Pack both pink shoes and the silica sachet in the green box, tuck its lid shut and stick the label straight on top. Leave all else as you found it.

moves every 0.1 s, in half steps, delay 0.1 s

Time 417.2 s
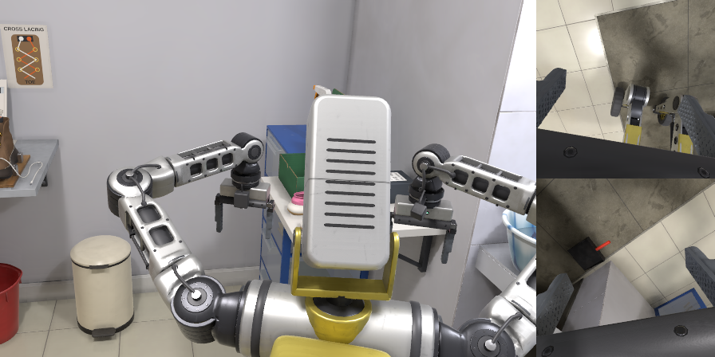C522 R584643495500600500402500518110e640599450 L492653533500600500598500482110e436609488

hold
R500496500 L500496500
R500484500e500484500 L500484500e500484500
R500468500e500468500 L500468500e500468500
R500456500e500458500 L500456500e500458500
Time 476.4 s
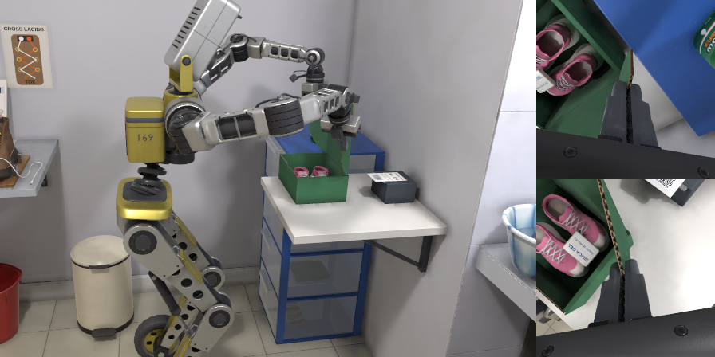C522 R563632642526586544586499450002e512584556 L548628718510599495555499583002e474572744

R483500515500536502500 L491500482498462500500e496492498
R483500515500536502500 L491500482500462500500
R483500515500536502500 L493500482500464500500
R485498517500536502500e498464534 L495500482498464500500
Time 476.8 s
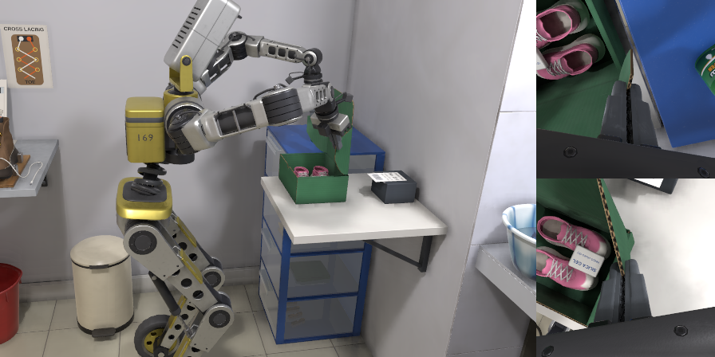C522 R559632645537586535569500428002e511578560 L546628714511599497530499595002e473569743

R485498519500536502500 L495500482498464500500
R487500521500538500500 L497500482500464500500e506500496
R487500521500538500500 L499500480500464500500e508502494
R487500521500536500500 L499502480500464498500
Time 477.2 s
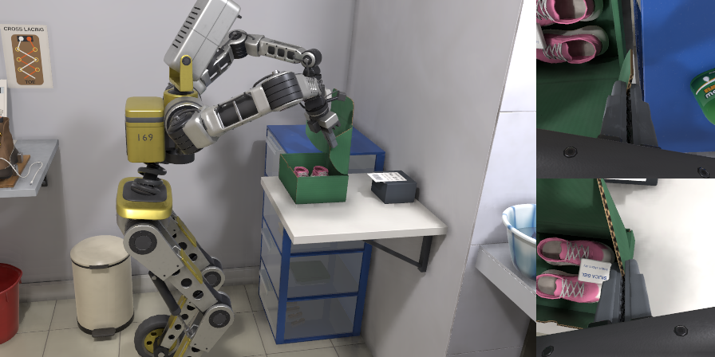C522 R557632650546586523546500411002e511570569 L545628710511599500503499600002e474568741

R487502519502534496500 L495502480500464494500
R483508517503532490500 L489508481501466488500e488490505
R477514513505528484500 L483512481503472480500e479496517
R472520505507518476500 L475518485505482472500e467494526
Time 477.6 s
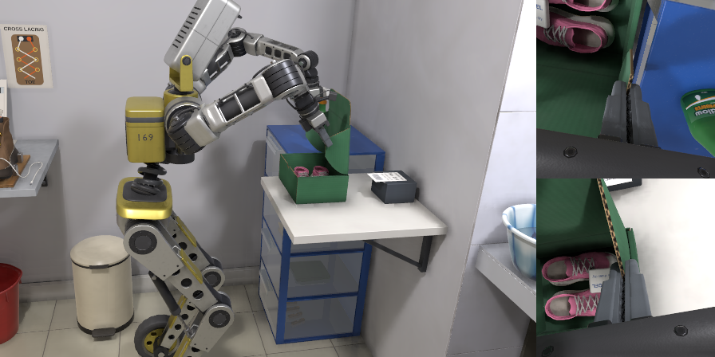C522 R553633653557581513523500403002e511566578 L543630706520598505478499598002e472566741

R472526499508508470500 L471524489504490468500e463496530
R472530495508504468500 L470528492506496466500e466502534
R474532495508502466500 L470530494508498466500e474512531
R478532495506500468500 L472532495508500466500e483520529
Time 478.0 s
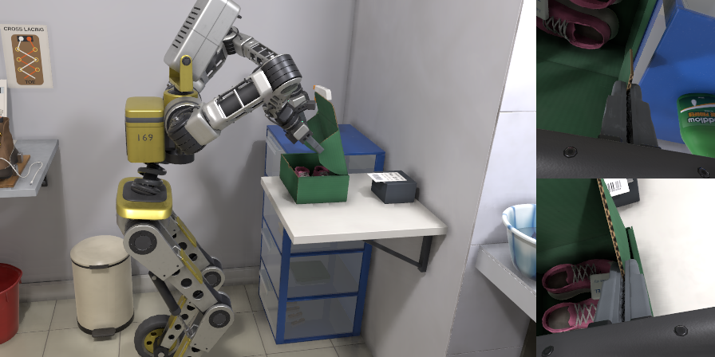C522 R547640652576563516519501402002e511565584 L537635704544589511474501597002e464567748

R480532497506500468500 L474530495506500468500e491526526
R486528499507500474500 L480526495505500474500e503530520
R490520499505500480500 L488520497503500482500e507524512
R494510498 L494510496501500490500
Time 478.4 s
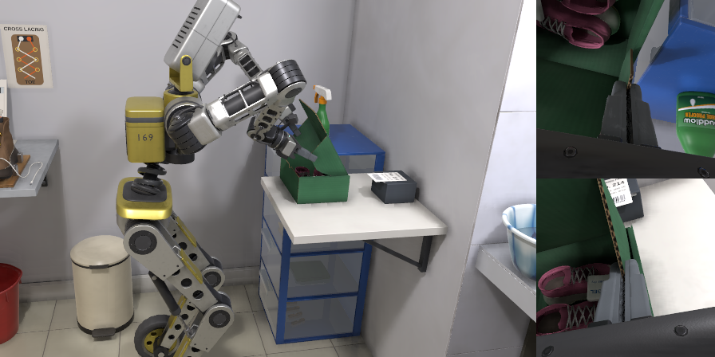C522 R543645652587545519520502402002e515571593 L532641703562577515475502597002e464572753

hold
R500500500500500500500
hold
hold
L500500500500500500514
